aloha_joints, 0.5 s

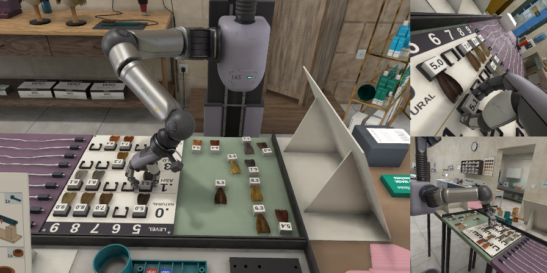R joints 110 49 53 101 -104 -95 140, 485 -278 889, -1 0 -100, -1 -100 0, 34, tips 13 16 105, 19 62 105, 5 62 105, -8 34 55. Torso joints 750. Base. Camera 1037 -125 1433, -82 0 -58, -1 100 1
[1.928, 0.847, 0.917, 1.757, -1.822, -1.656, 2.443, 0.42, 0.013, 0.016, 0.105, 0.019, 0.062, 0.105, 0.005, 0.062, 0.105, -0.008, 0.034, 0.055, 0.750, 0.000, 0.000, 0.000]

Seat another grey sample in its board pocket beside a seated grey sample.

[1.979, 0.828, 0.939, 1.776, -1.774, -1.707, 2.437, 0.42, 0.012, 0.016, 0.105, 0.019, 0.062, 0.105, 0.005, 0.062, 0.105, -0.008, 0.034, 0.055, 0.750, 0.000, 0.000, 0.000]
